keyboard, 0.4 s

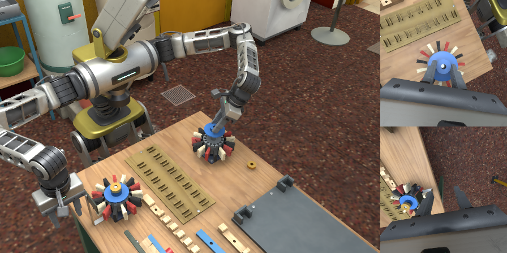R -301 823 554, 0 100 0, -78 0 -62, 50. L 112 864 968, -45 89 -1, -2 0 100, 33. Base. Camera 1010, 2 67 74, 100 -2 0

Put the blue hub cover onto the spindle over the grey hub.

L> f2 x9
